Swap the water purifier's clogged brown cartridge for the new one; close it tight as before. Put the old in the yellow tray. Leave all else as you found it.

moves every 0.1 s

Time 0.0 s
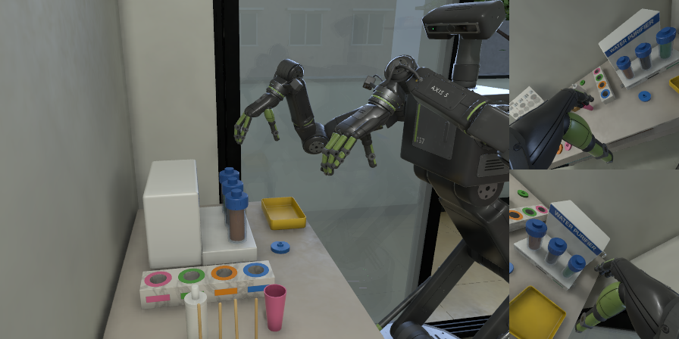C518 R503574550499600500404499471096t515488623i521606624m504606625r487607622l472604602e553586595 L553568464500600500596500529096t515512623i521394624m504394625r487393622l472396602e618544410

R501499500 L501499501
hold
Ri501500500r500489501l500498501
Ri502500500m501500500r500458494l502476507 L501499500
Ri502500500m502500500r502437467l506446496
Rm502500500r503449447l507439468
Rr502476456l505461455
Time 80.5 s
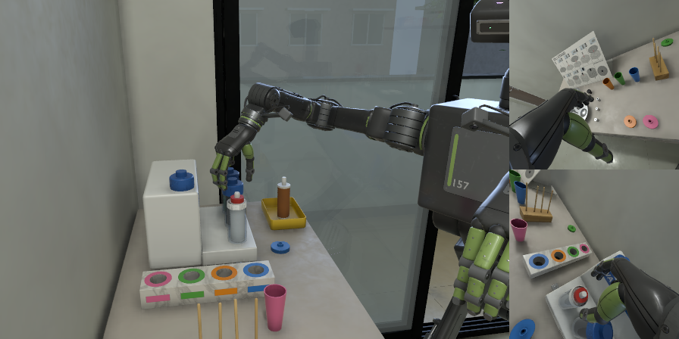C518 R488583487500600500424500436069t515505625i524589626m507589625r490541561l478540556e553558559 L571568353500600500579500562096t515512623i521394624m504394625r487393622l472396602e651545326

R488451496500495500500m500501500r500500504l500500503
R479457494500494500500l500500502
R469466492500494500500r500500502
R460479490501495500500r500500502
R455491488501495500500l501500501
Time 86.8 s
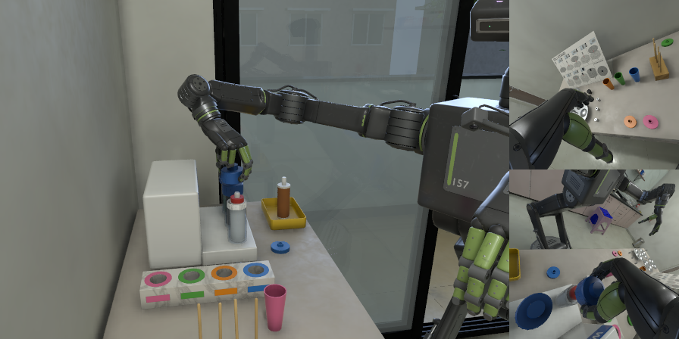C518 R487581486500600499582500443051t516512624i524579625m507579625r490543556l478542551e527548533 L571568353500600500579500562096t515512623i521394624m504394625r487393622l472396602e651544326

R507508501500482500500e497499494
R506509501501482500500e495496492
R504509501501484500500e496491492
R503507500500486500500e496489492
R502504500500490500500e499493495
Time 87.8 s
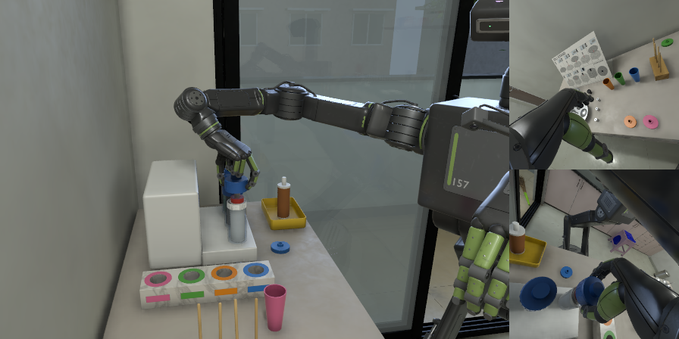C518 R489587487500600500597500474052t516512624i524579625m507579625r490543556l478542551e525544529 L571568353500600500579500562096t515512623i521394624m504394625r487393622l472396602e651544326

hold
R501499500
hold
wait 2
R502500499
R502502500
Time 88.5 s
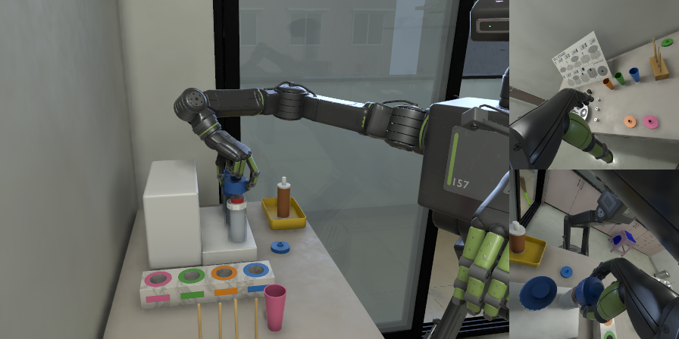C518 R489588486500600500597500474052t516512625i524578625m507579625r490543556l478542551e525544529 L571568353500600500579500562096t515512623i521394624m504394625r487393622l472396602e651544326

R502504500
R501504500
R501504500
R502504500
R502504500
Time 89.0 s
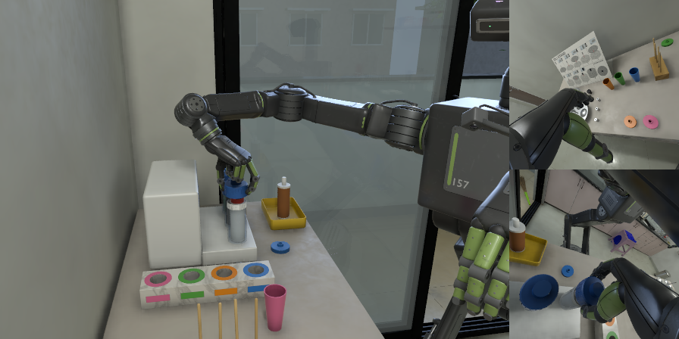C518 R489591486500600500597500474052t516512625i524578625m507579625r490543556l478542551e525545529 L571568353500600500579500562096t515512623i521394624m504394625r487393622l472396602e651544326

R501504500
R501504500
R502505500
R502505500
R501504500
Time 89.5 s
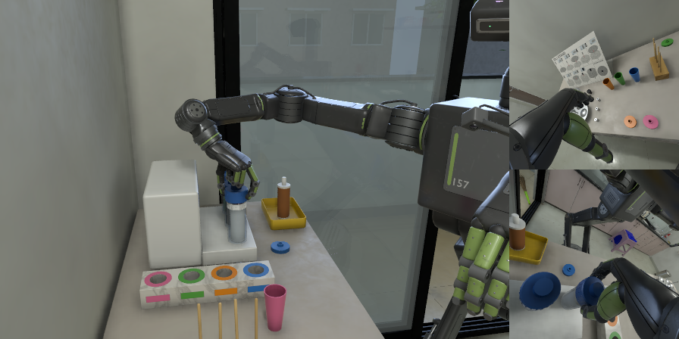C518 R489594487500600500597500474052t516512625i524578625m507579625r490543556l478542551e525546529 L571568353500600500579500562096t515512623i521394624m504394625r487393622l472396602e651544326

R501503500
R502504499
R502505499
R502504500
R501504500
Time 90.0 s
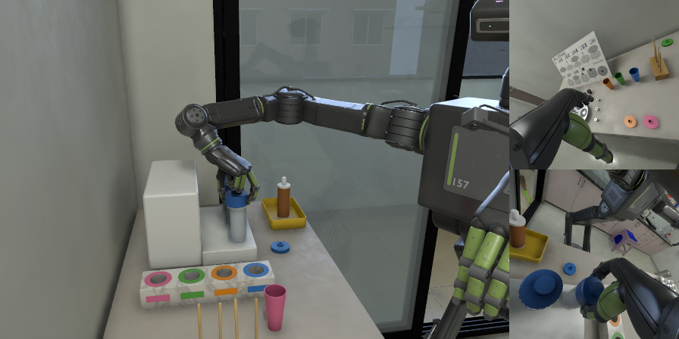C518 R489597487500600500597500474052t516512625i524578625m507579625r490543556l478542551e525547529 L571568353500600500579500562096t515512623i521394624m504394625r487393622l472396602e651544326

R501502500
R501498500
hold
hold
hold
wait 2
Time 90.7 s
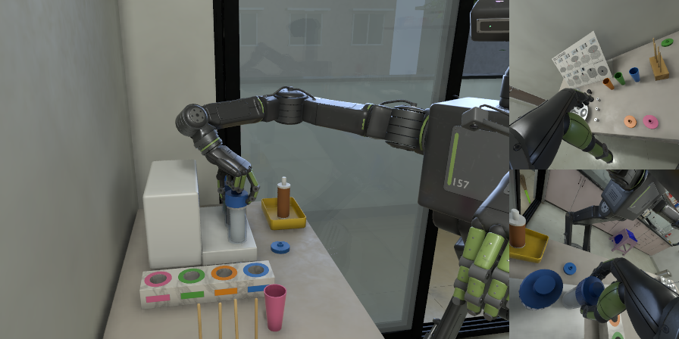C518 R489597487500600500597500474052t516512625i524579625m506579625r490543556l478542551e525547529 L571568353500600500579500562096t515512623i521394624m504394625r487393622l472396602e651544326

R501499499500511500500
R501499499500524500500
R501499500500537500500
R501499500500547500500
R501500500500551500500
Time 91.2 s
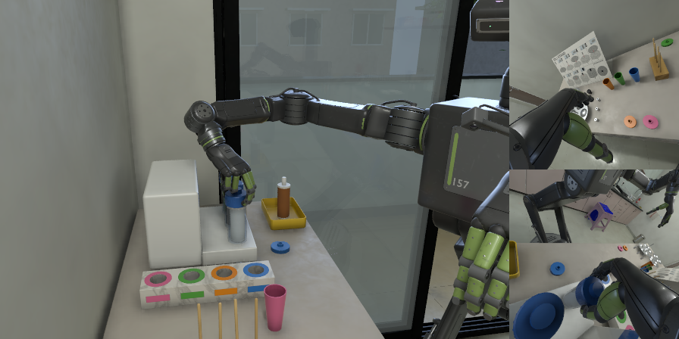C518 R489597486500600500571500430052t516512625i524578625m507579625r490543556l478542551e531549539 L571568353500600500579500562096t515512623i521394624m504394625r487393622l472396602e651544326

R501500500500552500500
R501500500500552500500
R501500500500552501500
R501500500500551501500e533514523
R501500501500550500500
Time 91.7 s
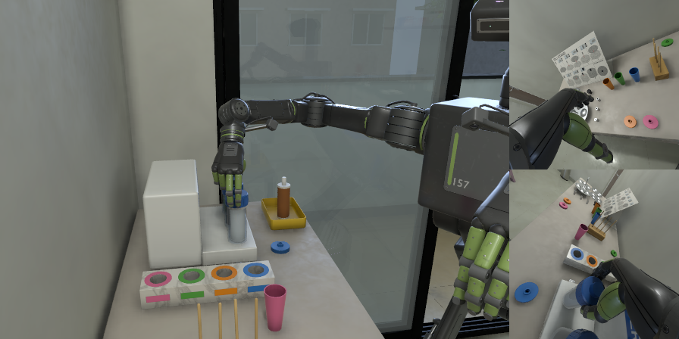C518 R489597487500600500483500401052t516512625i524578625m507578625r490543556l478542551e548556556 L571568353500600500579500562096t515512623i521394624m504394625r487393622l472396602e651544326

R501500501500548500500
R501500500500547500500
R502500500500546500500e508503504
R502500500501546500500
R502500501501546500500
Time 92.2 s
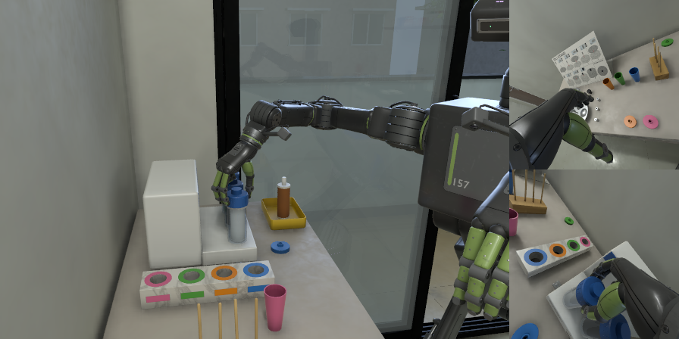C518 R489597487500600500413500450051t515512625i524578625m506579625r490543556l478542551e555558560 L571568353500600500579500562096t515512623i521394624m504394625r487393622l472396602e651544326

R502500501501548500500
R502500500501550500500
R502500500501552500500
R502500500501552500500
R502500500501552500500
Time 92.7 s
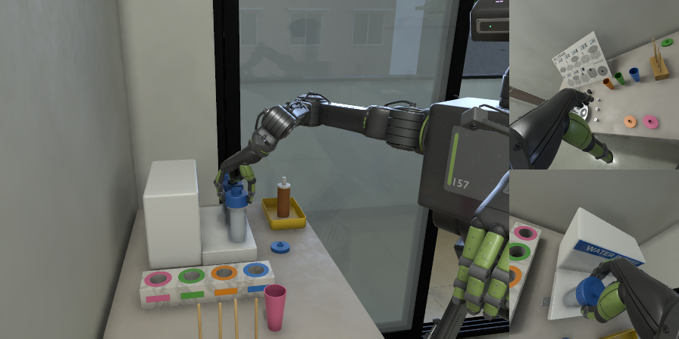C518 R489597487500600499408500539051t515512625i524578625m506579625r490543556l478542551e540553549 L571568353500600499579500562096t515512623i521394624m504394625r487393622l472396602e651544326

R502500500501550500500e467488463
R502500500501542500500
R502500499501533499500e482487475
R503500499501530499500t504523496e486480478
R503500499501535499500e486473473
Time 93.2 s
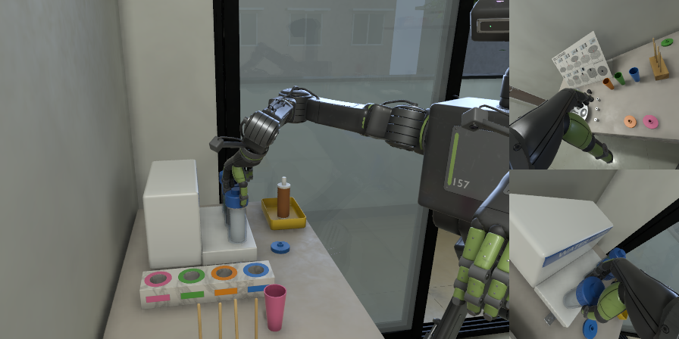C518 R489597487499600499458501591051t515512624i524579625m506579625r490543556l478542551e528546535 L571568353500600499579500562096t515512623i521394624m504394625r487393622l472396602e651544326

R502500499501545499500e486470468
R502499499501545499500e489476471
R502499499501537499500e492485478
R501499499500524499500
R501499500500511499500
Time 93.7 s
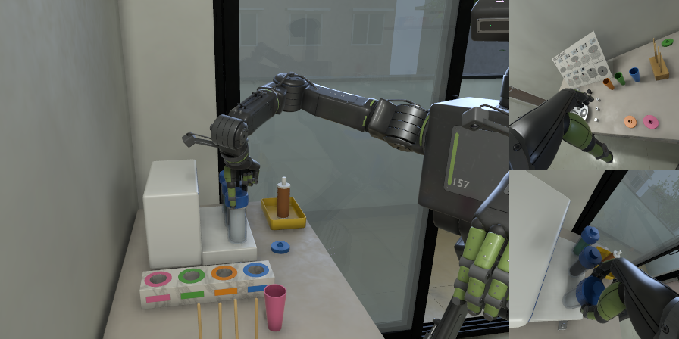C518 R489597487500600500521500598051t516513624i524579625m506579625r490543556l478542551e524536523 L571568353500600500579500562096t515512623i521394624m504394625r487393622l472396602e651544326

hold
hold
Rt503521497
Rt501510499i499494499m500494499
R501499500500499500500t500499500i500501500m500501500
R501499500500497500500t500498500i500502500m500502500
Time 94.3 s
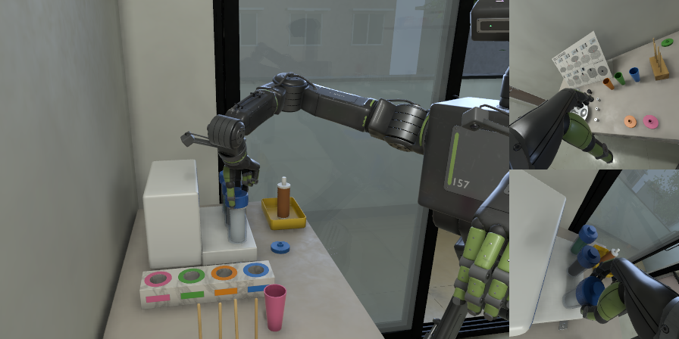C518 R489597487500600500526500597053t516511624i524580625m506580625r490543556l478542551e524536523 L571568353500600500579500562096t515512623i521394624m504394625r487393622l472396602e651544326

R501499499500493500500t500496500i500504500m500504500
R500499500500482500500t500494500i500507500m500508500r500499502l500499502
R500499500500471500500t499495500r500497504l500499503e506499511
R501499501500460500500t499498500m500504500r500498507l501497504
R502498501500452500500l501499505
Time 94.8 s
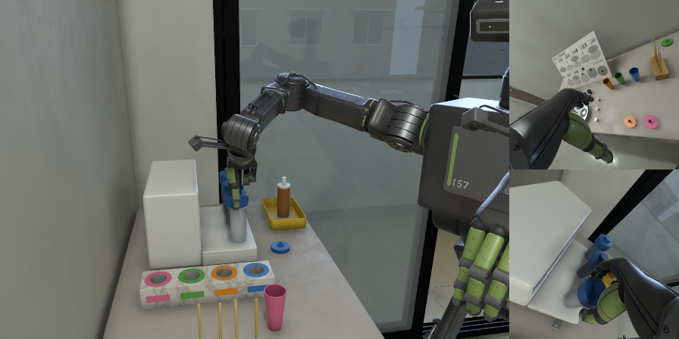C518 R489597487500600500483500599067t515505624i524587625m506588625r490540560l478540554e526537528 L571568353500600500579500562096t515512623i521394624m504394625r487393622l472396602e651544326

R502498501500449500500t500501500m500499500r500500504
R501499500500449500500l500500503
R501499500500449500500r500500502
R501499500500448500500r500500502l500500502
R501499500500448499500l501500501
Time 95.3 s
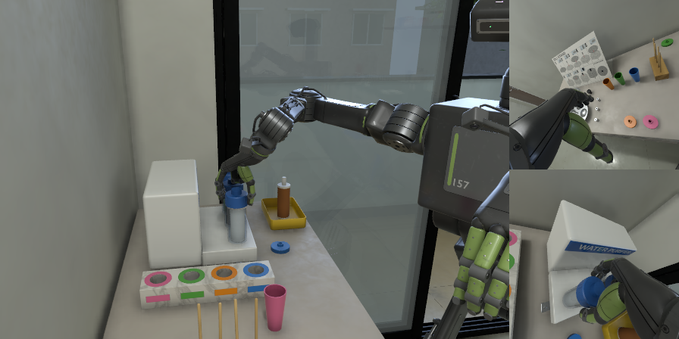C518 R489597487500600500409500542066t515506624i524587625m506587625r490540565l478539559e539551548 L571568353500600500579500562096t515512623i521394624m504394625r487393622l472396602e651544326

R501499500500448499500
R502499500499448500500
R502499500499448500500e529517517
R501499500499450500500
R501499500499452500500
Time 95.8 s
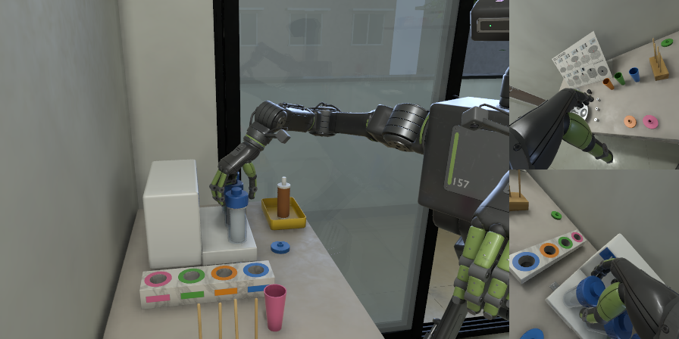C518 R489597487500600500409500458066t515506624i524587625m506587625r490540566l479539559e554564559 L571568353500600500579500562096t515512623i521394624m504394625r487393622l472396602e651544326

R501499500499453500500
R501498500500452500500
R501498500500451500500
R501499500500449500500
R501498499499448500500
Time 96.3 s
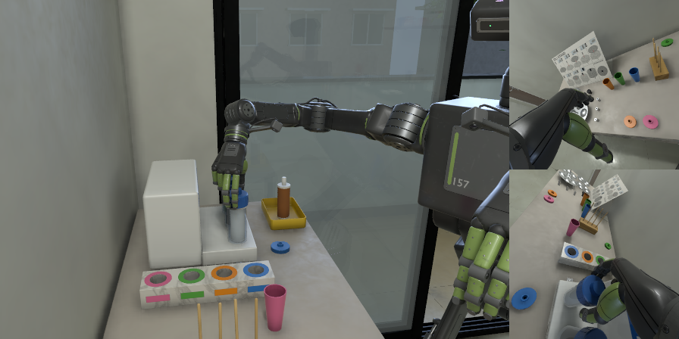C518 R489597487500600500477500403066t515506624i524587625m506587625r490540566l479539559e548558555 L571568353500600500579500562096t515512623i521394624m504394625r487393622l472396602e651544326

R502498499499448500500
R502498499500448500500
R501498499500447500500
R501498500500447500500e469479461
R502498500500448500500
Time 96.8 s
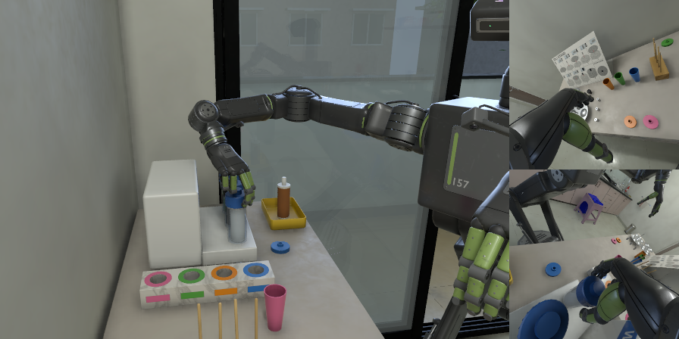C518 R489597487500600500575500434066t515506624i524587625m506587625r490540566l479539559e531546538 L571568353500600500579500562096t515512623i521394624m504394625r487393622l472396602e651544326

R502497500500448500500
R502499500500448500500e481489466
R501499500500448500500
R501498500500449500500e490486475
R501499499500454499500e496482481
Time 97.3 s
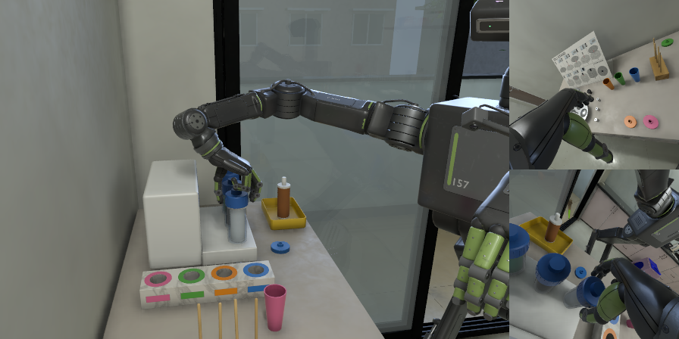C518 R489597487500600500597500525066t515506624i524587625m506587625r490540566l479539559e522540522 L571568353500600500579500562096t515512623i521394624m504394625r487393622l472396602e651544326

R501498500500463500500
R502498500500477500500e499492494
R502499500500491500500
R501499500500498500500
hold
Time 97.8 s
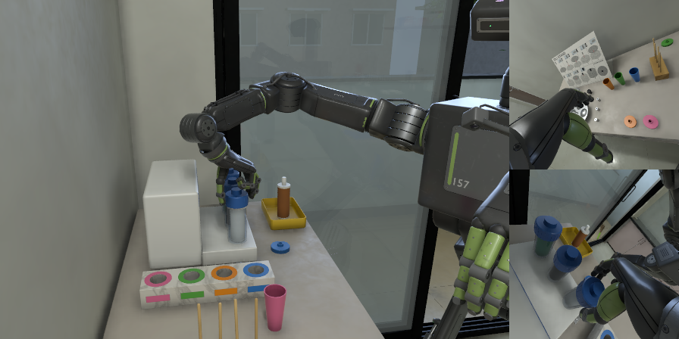C518 R489597487500600500581500558066t515506624i524587625m506587625r490540566l479539559e522535519 L571568353500600500579500562096t515512623i521394624m504394625r487393622l472396602e651544326

Rt500502500i500498500m500499500
Rt500505500i500494500m500495500
Rt500505500
Rt500505500i500494500m500495500
R501499500500501500500t500504500i500495500m500495500
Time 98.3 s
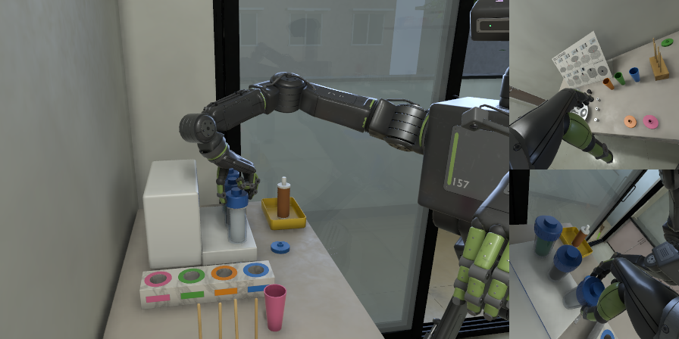C518 R489597487500600500581500558055t515511624i524581625m506582625r490540566l479539559e522535519 L571568353500600500579500562096t515512623i521394624m504394625r487393622l472396602e651544326

R501499500500502500500t500499500i500495500m500495500
R501498500500504501500t500501500i500499500m500499500
R501498500500512501500t501510500i499496500m500496499r500500499l500500499
R501499499500521500500t501520498i499493499m500492498r500500497l500500497
R501499499500533500500t502523497i499489499m500489497l501500497e501503504
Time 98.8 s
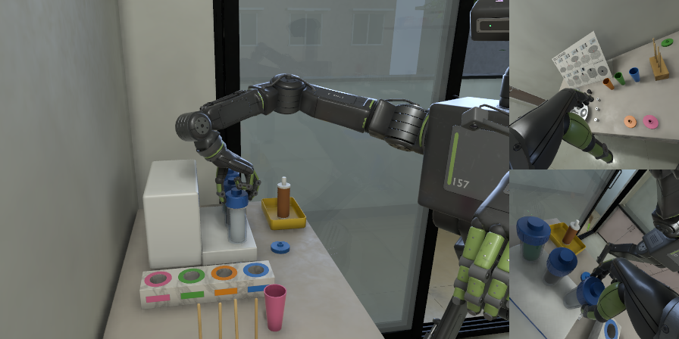C518 R489597487500600500593500537052t515513625i524580625m507581625r490540564l479539557e522537520 L571568353500600500579500562096t515512623i521394624m504394625r487393622l472396602e651544326

R502499499500544501500t501521497r500500497
R502499500500550501500t501521496i498487498m499487497r500500497l501501498
R501499500500552500500l500500498
R501499500500553500500t501522496r500500497l500500498e516519534
R501499499500553501500l500500498
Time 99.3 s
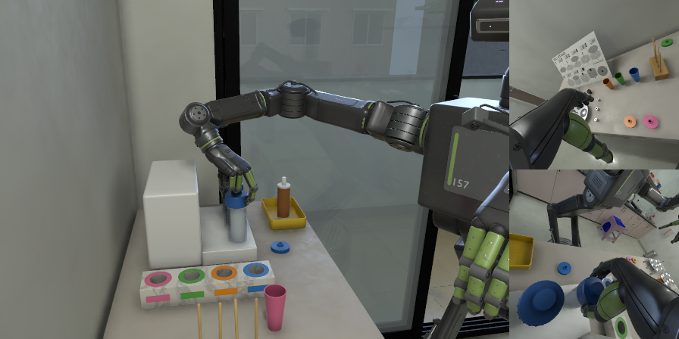C518 R489597487500600500584500446051t516514624i524580625m506581625r490540560l479539554e527543533 L571568353500600500579500562096t515512623i521394624m504394625r487393622l472396602e651544326

R501499500500552501500r500501497l500501498
R501499500500552501500
R500500500501552501500
R500500500501553501500r500501498l500501499
R500500500501553501500
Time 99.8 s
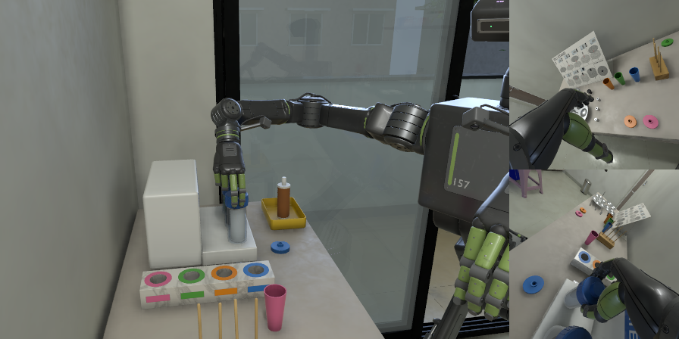C518 R489597487501600500501500400051t516514624i524579625m506580625r490542557l478541552e543555552 L571568353500600500579500562096t515512623i521394624m504394625r487393622l472396602e651544326

R500500500501553501500e532525521
R500500500501551501500
R500500500501549501500t499522496i499488499m500488498r500501499l500501499
R500500501501548501500
R500500501501548501500e501502500
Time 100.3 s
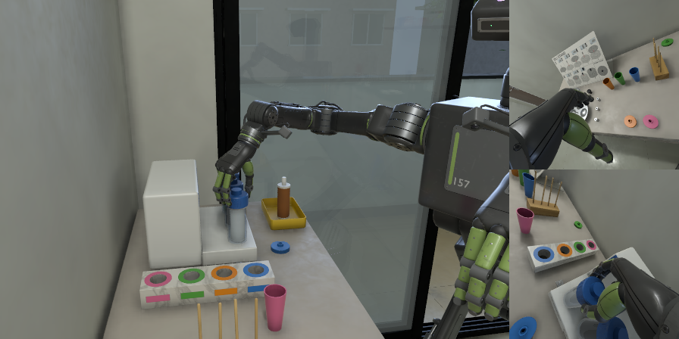C518 R489597487500600500421500439051t516514624i524579625m506580625r490543556l478542551e555563559 L571568353500600500579500562096t515512623i521394624m504394625r487393622l472396602e651544326

R500500501501548500500
R500500501501550500500
R500500501501551500500
R500500501500552500500
R500499501500552500500
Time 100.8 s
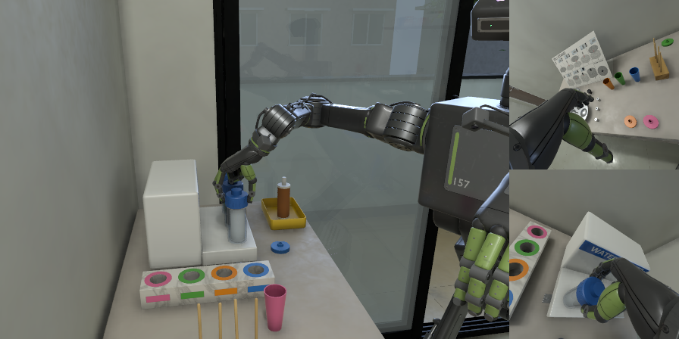C518 R489597487500600499404500527051t515513624i524579625m506580625r490543556l478542551e544555553 L571568353500600500579500562096t515512623i521394624m504394625r487393622l472396602e651544326

R501499502501553500500
R501499501501553500500e465473460
R501499501500553500500
R502499502500553500500
R502499501501552500500e481480465
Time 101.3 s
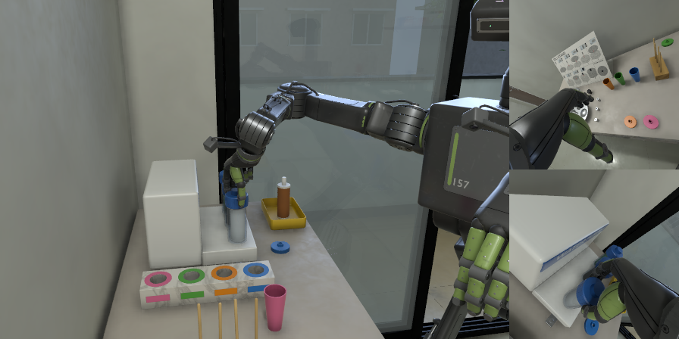C518 R489597487500600500470500595051t515513624i524578625m506580625r490543556l478542551e528543533 L571568353500600500579500562096t515512623i521394624m504394625r487393622l472396602e651544326

R502499501501550500500e486476468
R502499501500542501500e492481477
R502499500500531500500
R502498500500516500500
hold
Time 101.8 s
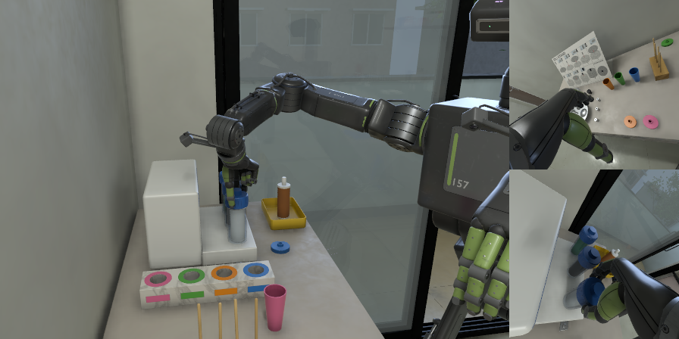C518 R489597487500600500526500596051t514513624i524578625m506580626r490543556l478542551e523536523 L571568353500600500579500562096t515512623i521394624m504394625r487393622l472396602e651544326

Rt502523496m500489497
hold
Rt502516498i499493499m500492498
Rt500505500i500498500m500498500
Rt499499500i500501500m500501500
R502499500500497500500t499497500i500503500m500503500
R502499500500492500500t499495500i500506500m500505500e501497501
R501499499499481500500t500494500i499509500m500507500r500497503l500499501
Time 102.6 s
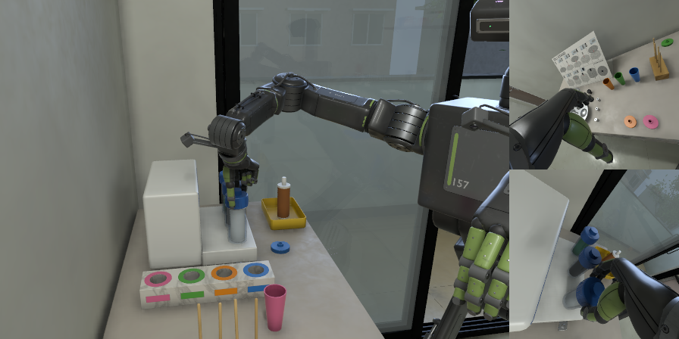C518 R489597487500600500521500598058t514509624i525582626m507583626r490543556l478542551e524536523 L571568353500600500579500562096t515512623i521394624m504394625r487393622l472396602e651544326

R501499500499470500500i499506500m500505500r500498506l501498505
R501498500500459500500t501499500r500499505l501497505
R501498500500452500500r500500503l501498505e514507527
R502499500500449500500i500499500r500500502l500500503
R502500500499448500500r500500502l500501503
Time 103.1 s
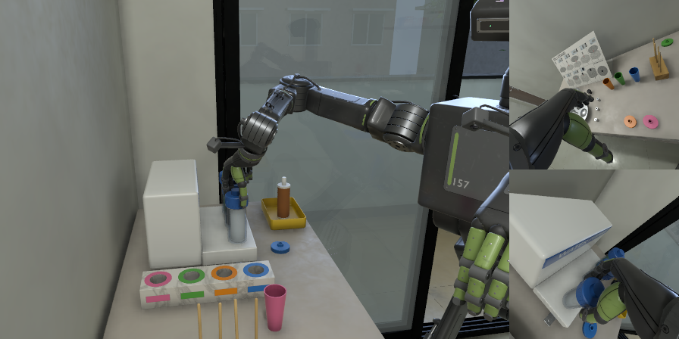C518 R489597487500600500446500584067t515506624i524588626m507588626r490540562l479539557e530540536 L571568353500600500579500562096t515512623i521394624m504394625r487393622l472396602e651544326

R501499500499448500500r500500502l500500502
R501499500500448500500r500500502
R501499500500448500500r500500502
R501499500500448500500r500500502l501500501
R502499501500449500500
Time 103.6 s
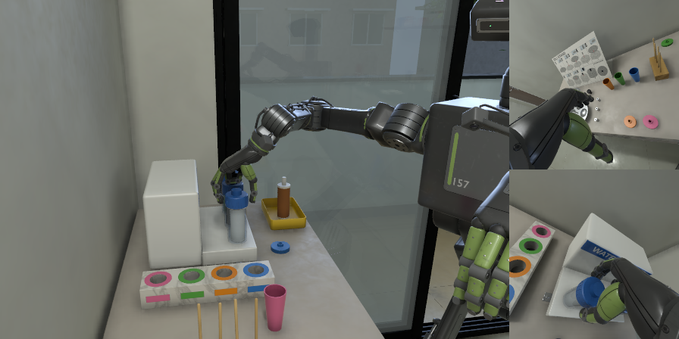C518 R489597487500600500401500512066t515506624i524587626m507588626r490540565l478539559e547560555 L571568353500600500579500562096t515512623i521394624m504394625r487393622l472396602e651544326

R502499501500450499500e525515514
R501499500499451499500e518501511
R501499500499452500500
R501499500499453500500
R501498499499453500500
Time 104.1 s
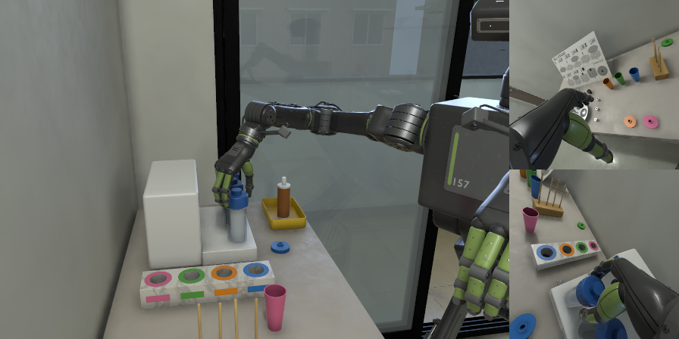C518 R489597487501600500436501423066t515506624i524587626m507588626r490540566l479539560e555562559 L571568353500600500579500562096t515512623i521394624m504394625r487393622l472396602e651544326

R501498499499451500500
R501499500500448500500
R501499499500447500500
R502498499499447500500
R502498499499448500500
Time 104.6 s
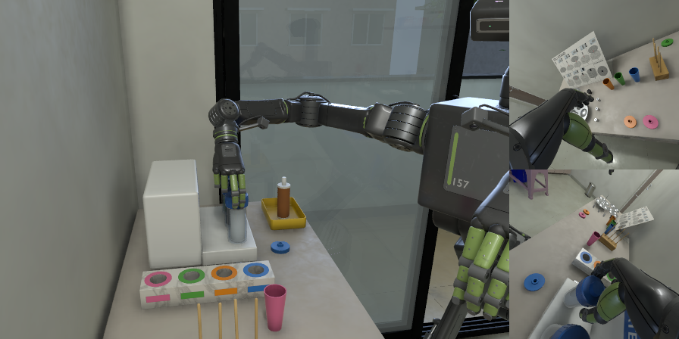C518 R489597487500600500516500401066t515506624i524587626m507588626r490540566l479539560e541553550 L571568353500600499579500562096t515512623i521394624m504394625r487393622l472396602e651544326

R501498499499448500500e468476464
R501498500500448500500
R501497500500448501500
R502499500500448500500
R502499500500448500500e482490467
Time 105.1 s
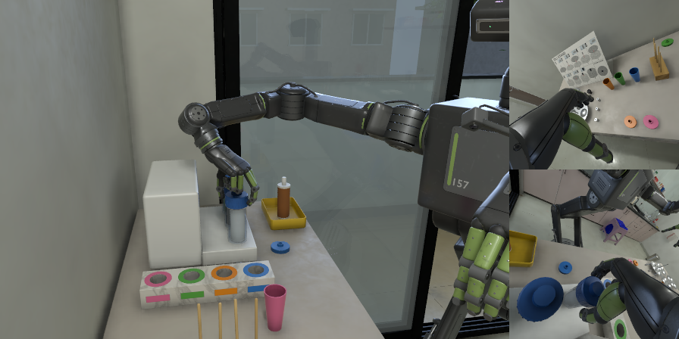C518 R489597487500600500594500467066t515506624i524587626m507588626r490540566l479539560e526544530 L571568353500600500579500562096t515512623i521394624m504394625r487393622l472396602e651544326

R502499500500448500500
R501499500500448500500e491484475
R501499500500454500500e494482480
R501497499500464500500e498484487
R502499500500477500500
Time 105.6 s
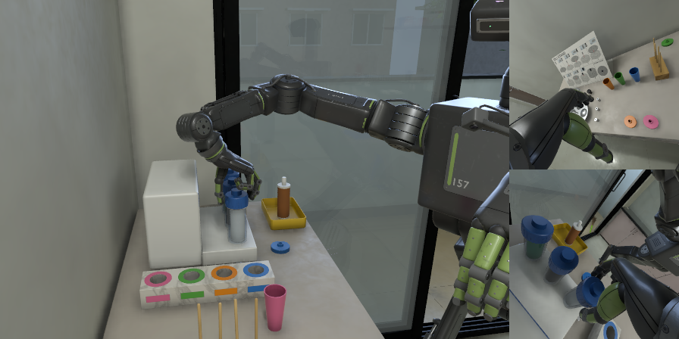C518 R489597487500600500586500551066t515506624i524587626m507588626r490540566l479539560e522536519 L571568353500600500579500562096t515512623i521394624m504394625r487393622l472396602e651544326

R501499500500490500500
hold
R501499500
Rt500501500m500499500
Rt500505500i500496500m500495500
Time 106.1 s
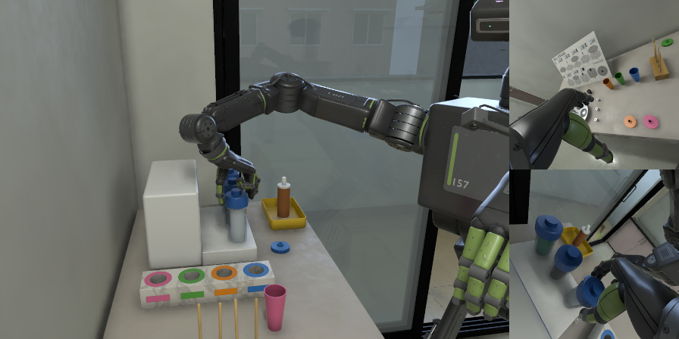C518 R489597487500600500581500559066t515506624i524587626m507587626r490540566l479539560e522536519 L571568353500600500579500562096t515512623i521394624m504394625r487393622l472396602e651544326

hold
Rt500505500i500496500m500495500
R501499500500501500500t500504500i500496500m500495500
R501499500500502500500t500504500i500495500m500495500
R502499500500504500500t500499500i500495500m500499500
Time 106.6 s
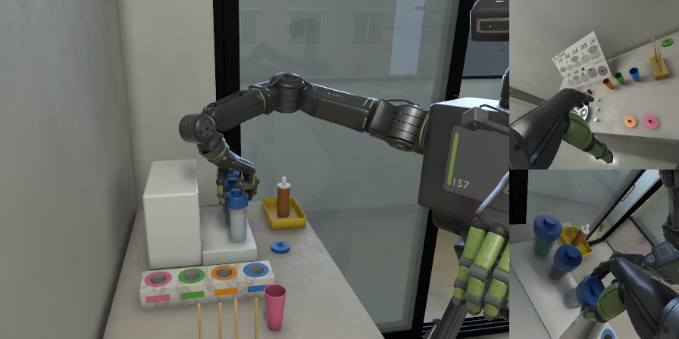C518 R489597487500600500582500557055t515511624i524581626m507581626r490540566l479539560e522536519 L571568353500600500579500562096t515512623i521394624m504394625r487393622l472396602e651544326

R502499500500511501500t500504500i500498500m499497499
R501499500500521501500t501514499i499495499m499493498r500500498l500500498
R501499499500534500500t502522497i499492499m499490498r500500497
R501499499500545500500t502522497i499490499m500489498l500500497e504507512
R501499500500550500500t501522496i499488498m500487497r500500497
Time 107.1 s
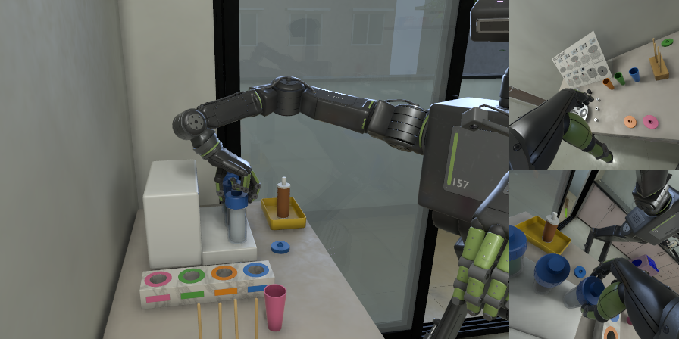C518 R489597487500600500599500512052t516514624i524580625m506581625r490540563l479539558e523538522 L571568353500600500579500562096t515512623i521394624m504394625r487393622l472396602e651544326

R502498500500552501500r500500497l501500497
R502499500500552501500
R501499500500552500500t501522496r500500497l501501498
R501499500500553500500l500500498
R501499500501553501500
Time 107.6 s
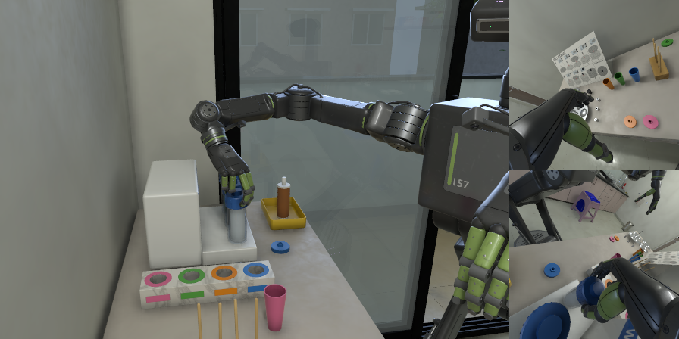C518 R489597487500600500557500418051t515514624i524580625m506580625r491540559l479540554e533546541 L571568353500600500579500562096t515512623i521394624m504394625r487393622l472396602e651544326

R501499500501552501500i498489499r499501498l500500498
R501499500500552500500
R500499500500553500500
R500499500501553501500r500501499l500501499
R501499500501551501500
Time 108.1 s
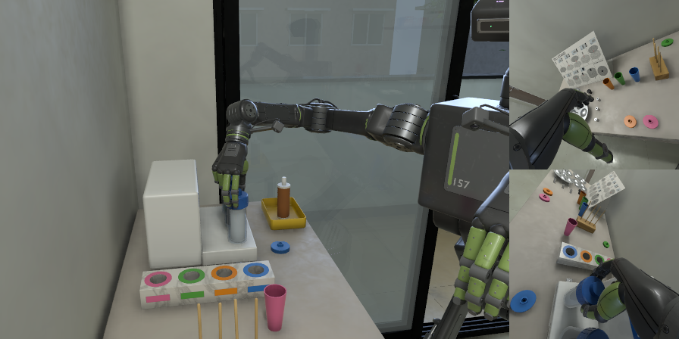C518 R489597487500600500464500407052t516513624i524580625m506580625r490541557l479540552e550560557 L571568353500600500579500562096t515512623i521394624m504394625r487393622l472396602e651544326

R500500500500549500500e517510509
R500500500500549500500r500501499l500501499
R500499500501548500500
R500499500501549500500e490495494
R500499500501550500500
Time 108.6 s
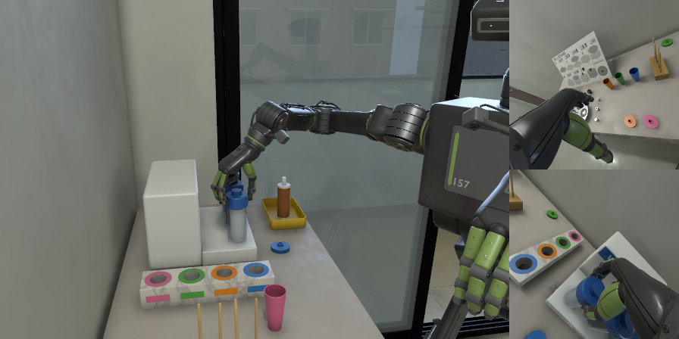C518 R489597487500600500404500471052t516513624i524580625m506580625r490542556l478542551e554562559 L571568353500600500579500562096t515512623i521394624m504394625r487393622l472396602e651544326

R500499501501550500500
R500499501501552500500
R500499501501553500500
R501499501500553501500
R501499500500553501500
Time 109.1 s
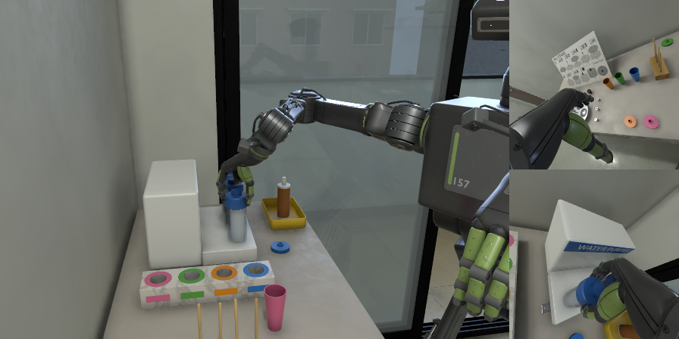C518 R489597487500600500416500554052t516513624i524579625m506579625r490542556l478542551e537550546 L571568353500600500579500562096t515512623i521394624m504394625r487393622l472396602e651544326

R501499501501553500500e470477461
R501498501501553499500
R501498500500552500500t500523496i499490499m500489498r500501500e481479465
R502499500500550501500e487477470
R502498500500542501500e491483476
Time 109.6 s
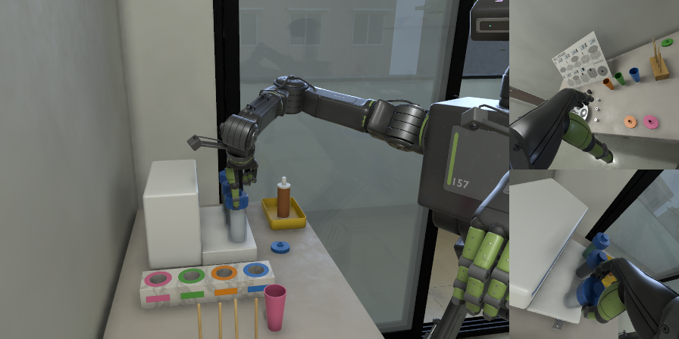C518 R489598487500600500506500600052t514513624i524579625m506580625r490543556l478542551e525538527 L571568353500600500579500562096t515512623i521394624m504394625r487393622l472396602e651544326

R502498500500531500500e494490483
R502498500500516500500
hold
Rt503523496
R502498500500500500500
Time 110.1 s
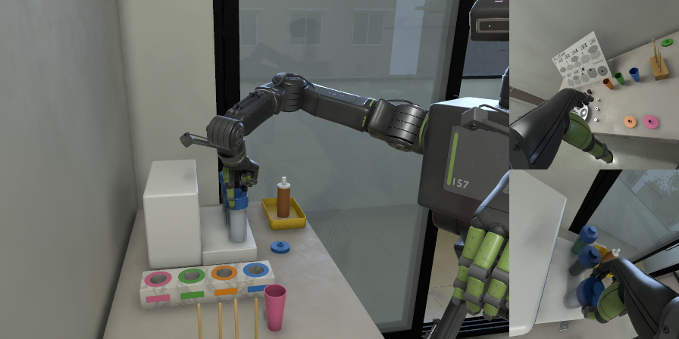C518 R489598487500600500526500597052t514513624i524579625m507580625r490543556l478542551e523536523 L571568353500600500579500562096t515512623i521394624m504394625r487393622l472396602e651544326

Rt502516498i499493499m500492498
Rt500505500i500498500m500498500
R502498500500499500500t499499500i500501500m500501500
R502498500500497500500t499497500i500503500m500503500
R501499500500492500500t499495500i500505500m500505500
